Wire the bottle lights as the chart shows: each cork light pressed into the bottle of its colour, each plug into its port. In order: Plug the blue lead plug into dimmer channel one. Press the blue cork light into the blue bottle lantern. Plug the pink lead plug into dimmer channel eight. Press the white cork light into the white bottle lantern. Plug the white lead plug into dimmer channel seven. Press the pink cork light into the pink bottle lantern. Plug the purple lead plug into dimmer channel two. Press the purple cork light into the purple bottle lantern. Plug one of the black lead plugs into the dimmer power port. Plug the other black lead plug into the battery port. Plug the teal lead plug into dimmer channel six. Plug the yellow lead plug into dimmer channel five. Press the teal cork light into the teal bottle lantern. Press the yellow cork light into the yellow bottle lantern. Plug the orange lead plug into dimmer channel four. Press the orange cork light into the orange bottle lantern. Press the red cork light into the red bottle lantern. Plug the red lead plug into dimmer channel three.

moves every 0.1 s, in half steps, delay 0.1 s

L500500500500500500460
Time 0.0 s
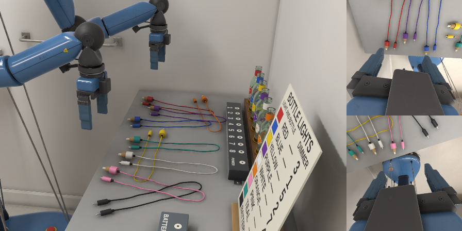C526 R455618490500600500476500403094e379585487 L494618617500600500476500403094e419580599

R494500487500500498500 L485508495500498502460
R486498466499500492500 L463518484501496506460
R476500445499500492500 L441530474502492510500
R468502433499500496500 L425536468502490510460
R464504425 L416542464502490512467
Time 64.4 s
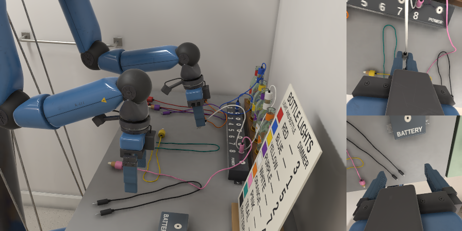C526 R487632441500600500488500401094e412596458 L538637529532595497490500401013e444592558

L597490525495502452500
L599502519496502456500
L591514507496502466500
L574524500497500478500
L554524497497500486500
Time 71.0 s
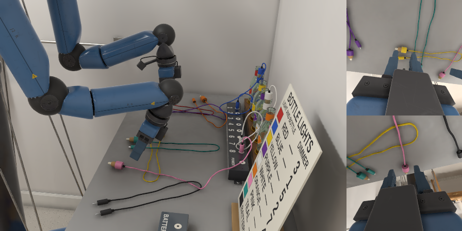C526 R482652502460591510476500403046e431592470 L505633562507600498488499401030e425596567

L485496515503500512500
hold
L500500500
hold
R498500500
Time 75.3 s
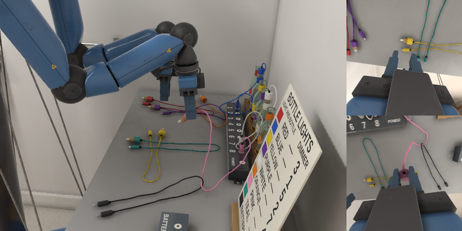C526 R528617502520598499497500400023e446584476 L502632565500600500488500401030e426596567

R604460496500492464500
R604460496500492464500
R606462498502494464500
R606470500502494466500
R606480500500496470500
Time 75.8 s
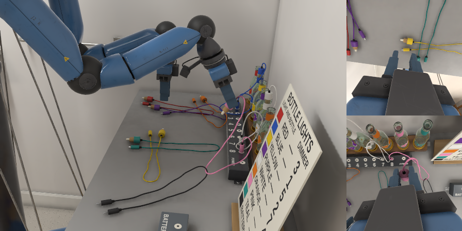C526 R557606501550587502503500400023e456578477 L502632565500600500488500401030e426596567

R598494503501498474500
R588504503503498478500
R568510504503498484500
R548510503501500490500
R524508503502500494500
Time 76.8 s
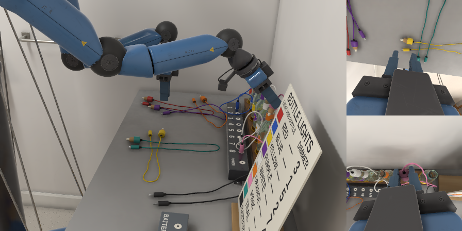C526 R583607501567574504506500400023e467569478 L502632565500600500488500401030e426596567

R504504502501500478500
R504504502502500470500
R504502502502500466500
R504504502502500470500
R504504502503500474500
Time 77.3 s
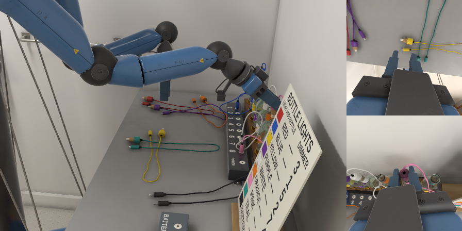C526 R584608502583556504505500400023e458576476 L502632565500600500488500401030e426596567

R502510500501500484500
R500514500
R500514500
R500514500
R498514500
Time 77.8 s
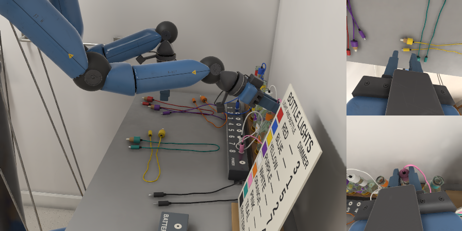C526 R585611502588548505505500400023e457578476 L502632565500600500488500401030e426596567

R498514498
R498516500500500502500
R498516500498500504500
R498514500
hold
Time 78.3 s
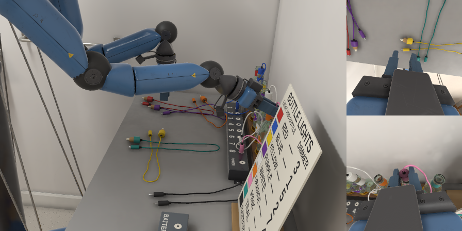C526 R585614502588548505505500400023e457577476 L502632565500600500488500401030e426596567

R498506498
hold
R498508498
R498516498500500504500
R496524498
R496530498
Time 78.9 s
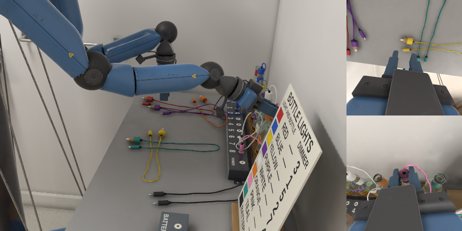C526 R585615502588548505506500400023e457577476 L502632565500600500488500401030e426596567

R496536498
R496538498498500508500
R496532498
hold
R496522498
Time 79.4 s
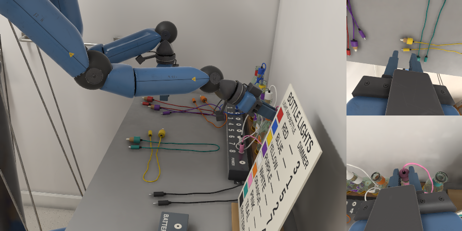C526 R585617502588548505506500400023e458577476 L502632565500600500488500401030e426596567

R498510500500500504500
R500498500500500502500
R500494500500500500500
hold
hold
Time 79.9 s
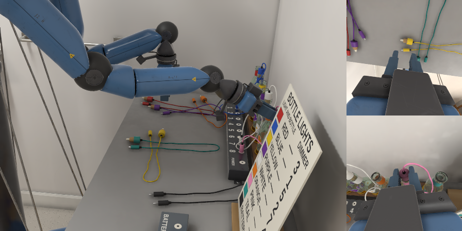C526 R585617502587548505506500400023e457577476 L502632565500600500488500401030e426596567

hold
R500498500500500500500
hold
hold
hold
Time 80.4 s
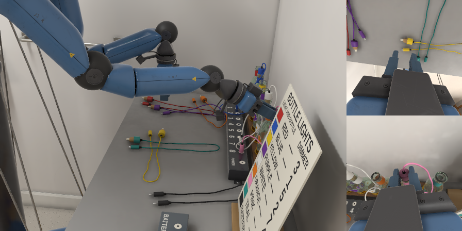C526 R585617502587548505506500400023e458577476 L502632565500600500488500401030e426596567

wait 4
R500500500500500500518 L500500500500500500504
hold
R496498500
R472490498
R440484497500500502500
R412488495499500510500
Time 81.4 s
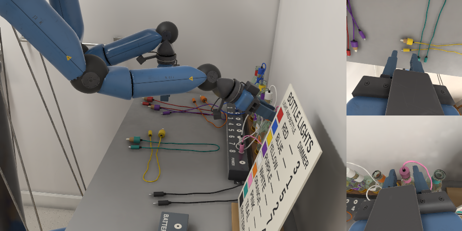C526 R579615502587549505506500400041e451582475 L503632565500600500488500401034e426596567

R397494492499500520500
R395504484498502528500
R399512475498502534500
R402516459498504536500
R407518443498504536500
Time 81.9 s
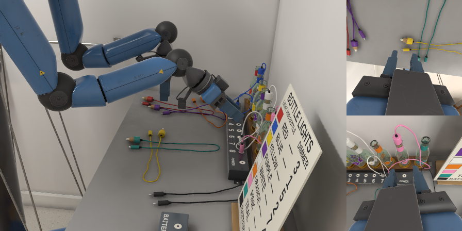C526 R551616495571570503504500400041e434591470 L502632565500600500488500401034e426596567

R412518433500506534500
R414516427500506532500
R414516427500506532500
R416518426500508530500
R418520424500508530500
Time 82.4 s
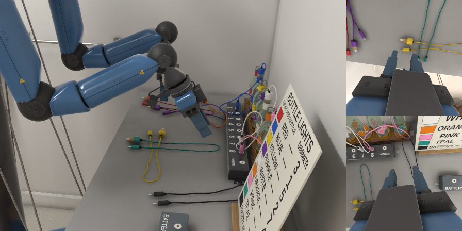C526 R527620476549587500499501400041e424594464 L502632565500600500488500401034e426596567

R418522426500506532500
R416524426500506532500
R416526426500508532500
R418526426502508530500
R418526428502506530500
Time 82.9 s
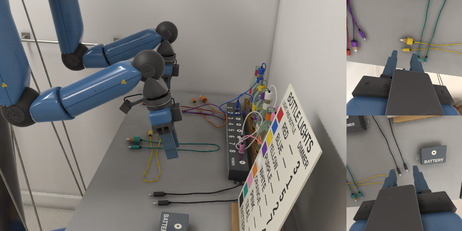C526 R505626456522597499492501400041e416596460 L502632565500600500488500401034e426596567

R422524434502506528500
R429522440501506526500
R443518451501504522500
R458514464501504518500
R477508481
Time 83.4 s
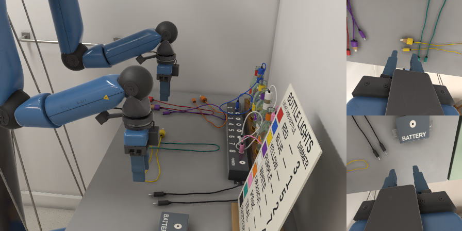C526 R488632442501600501488501401041e412596458 L502632565500600500488500401034e426596567

hold
hold
hold
R500504500 L500504500
R500518500e500518500 L500516500e498518500
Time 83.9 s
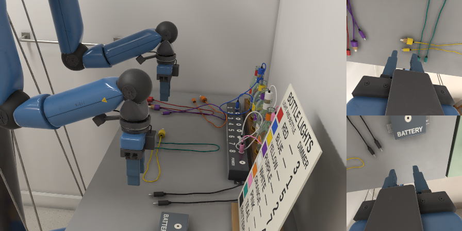C526 R487632441500600500487500401041e412596458 L502632565500600500488500401034e426596567

R498530500e500534500 L498530500e500534500
R498534500e502538500 L498534500e500538500
R500526500e502528500 L502526500e500528500
R500512500e502514500 L502512500e500514500
L500502500
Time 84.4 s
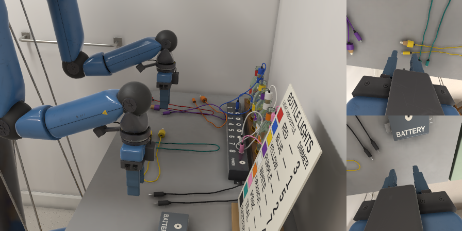C526 R487639441500600500487500401041e412604458 L503639565500600500488500401034e426604567

hold
hold
hold
L509504526500494500500
L519506555500486502500
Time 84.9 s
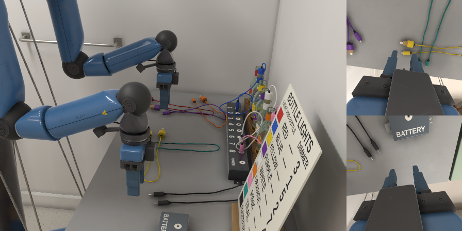C526 R487639441500600500487500401041e412604458 L503640567500600500489500401034e427604567

L526510577500482506500
L529514587501480510500
L529516587501480514500
L526516579501480518500
L522516571503482518500
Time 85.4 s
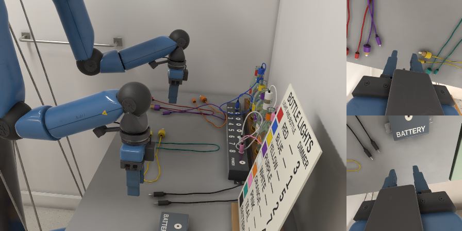C526 R487639441500600500487500401041e412604458 L511644589489599498508499400034e441601573

L517518561503486518500
L515518553499488518500
R500500500 L513516549499488518500
L511516547497488524500
L510516545494488530500
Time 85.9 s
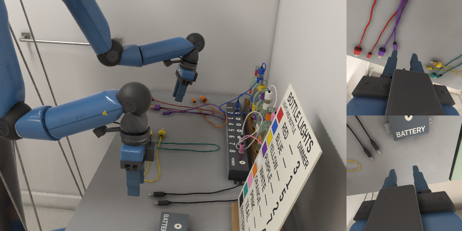C526 R487639441500600500487500401041e412604458 L515649605469595495521501402034e457593581

L510512538492490528500
L508510530491492527500
L503506520493494520500
L500500508497496510500
hold
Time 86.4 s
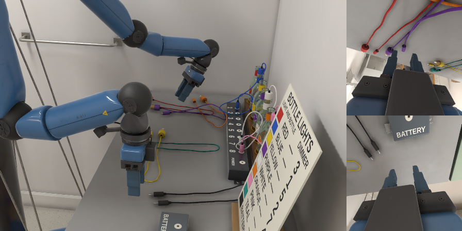C526 R487639441500600500487500401041e412604458 L517651612450586486528500404034e474580591

hold
L498500500
hold
L498502500500500500485
L486510497500500502500
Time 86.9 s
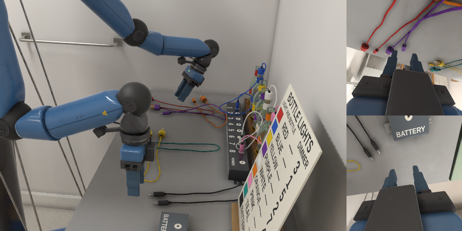C526 R487639441500600500487500401041e412604458 L516652612451586486528500404034e474580591

L471522492498498504500
L457534486498498504500
L451540485498498506500
L457544488498498506500
L472544492498498504500
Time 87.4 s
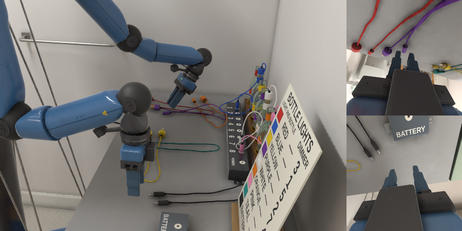C526 R487639441500600500487500401041e412604458 L506661608447583484529500404019e468585589

L486532495498498504500
L496520498
hold
L498502500
hold
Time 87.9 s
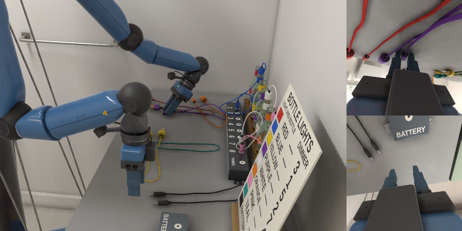C526 R487639441500600500487500401041e412604458 L504666608445582483530500405019e469584590

hold
L500500500500500500481
hold
hold
hold
hold
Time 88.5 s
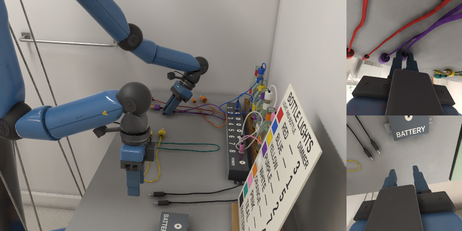C526 R487639441500600500487500401041e412604458 L504666608445582483530500405013e469584590

hold
hold
hold
L506480500502504496500
L512460499503508490500
L516452499507510480500
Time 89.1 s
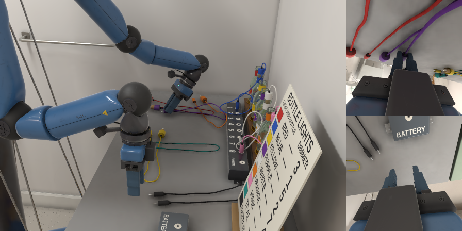C526 R487639441500600500487500401041e412604458 L505662608448584486527500404013e465587587

L520450499510512471500
L520448499510512467500
L530446496508514468500
L542442494506514470500
L559448489502514472500
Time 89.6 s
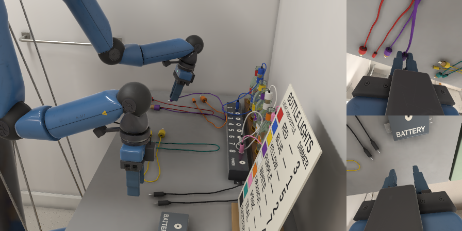C526 R487639441500600500487500401041e412604458 L513647607475597498516502401013e453595581

L577462482500516472500
L585474481500516466500
L583480481502514458500
L581480482501512452500
L579480482501512448500
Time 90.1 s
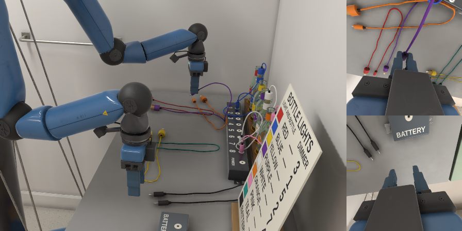C526 R487639441500600500487500401041e412604458 L536639602509600500502500400013e455595579

L579480482499514448500
L581480482499514450500
L587486481497512452500
L593496479495510452500
L589508481496508460500
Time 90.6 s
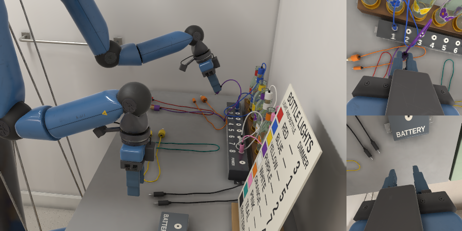C526 R487639441500600500487500401041e412604458 L559636596553585495490500401013e452596578

L577522488498504472500
L560526493499500482500
L542522496499500490500
L524514499500500494500
hold
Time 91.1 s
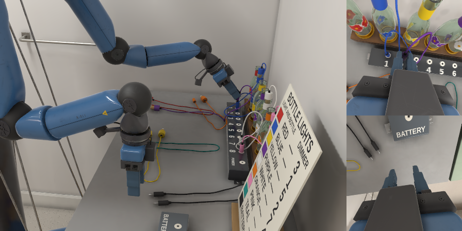C526 R487639441500600500487500401041e412604458 L574641594565576492488500401013e459593578

hold
hold
hold
L500510500498500492500
L500522498497500482500
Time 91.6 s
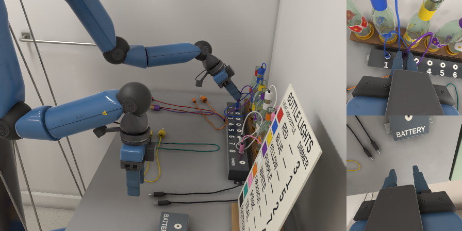C526 R487639441500600500487500401041e412604458 L574642594567574492488500401013e458593578

L500528498497500478500
L500526500497500476500
L500524500499500478500
L498524500499500482500
L498520500499500488500
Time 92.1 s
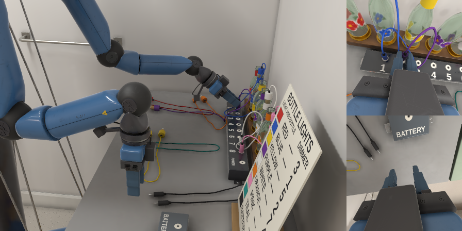C526 R487639441500600500487500401041e412604458 L575649594580559490488500401013e453596578

L498520500
L500516500
L500512500
L498512500500500502500
L498512500
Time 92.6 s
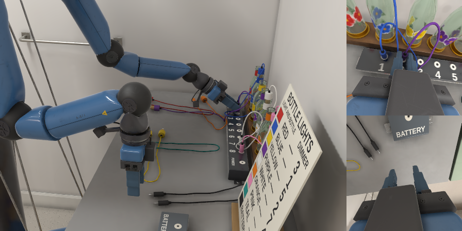C526 R487639441500600500487500401041e412604458 L574653594582557490488500401013e453596578

L498512500
L498510500500500504500
hold
hold
L496514498500500504500
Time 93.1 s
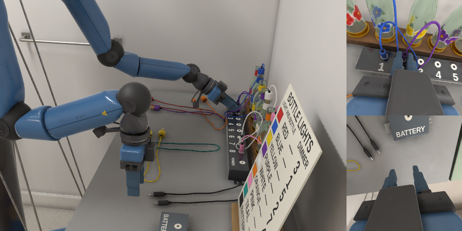C526 R487639441500600500487500401041e412604458 L574653594582557490488500401013e454596578

L496522498
L494528498500500506500
L494532498
L494532498
L494522498
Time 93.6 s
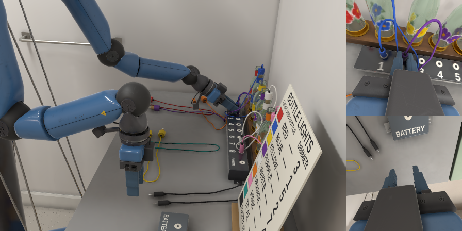C526 R486639441500600500487500401041e412604458 L574655594582557491489501401013e454595578

L498512500498502504500
L500500500498502502500
L500496500
L500496500498500500500
hold
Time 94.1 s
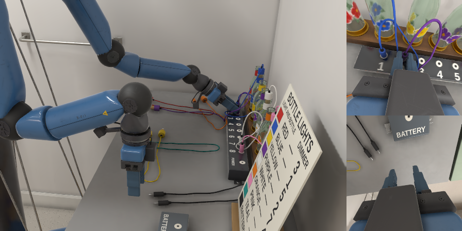C526 R487639441500600500487500401041e412604458 L574655594581557490488500401013e454596578

hold
L500496500500500500533
hold
hold
hold
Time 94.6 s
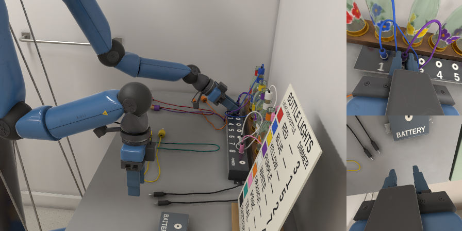C526 R487639441500600500487500401041e412604458 L575654594581557490488500401031e454595578

hold
L500502500
L498500500
L482488501
L460474504
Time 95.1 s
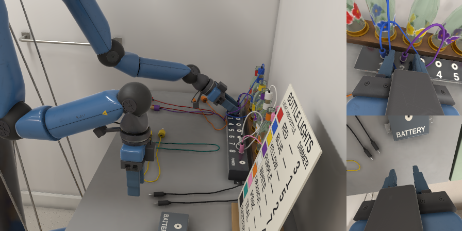C526 R487639441500600500487500401041e412604458 L573653594581557490488500401046e452596578

L436460507500500506500
L420452510503500512500
L412450511503500520500
L410456511504500528500
L411470517504500538500
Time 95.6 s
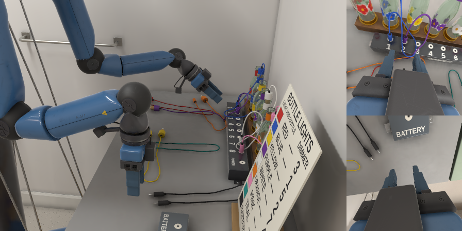C526 R487639441500600500487500401041e412604458 L551641597572569491488500401046e434602574

L415484523505500548500
L427498526505500554500
L437510527507502554500
L441516529507502554500
L441518529505502554500
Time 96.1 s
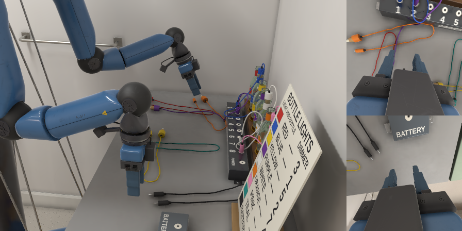C526 R487639441500600500487500401041e412604458 L531641604533594496487500401046e439601576

L441520529507502554500
L441524529507500556500
L443526529507500556500
L445526529507502554500
L449524527507502548500
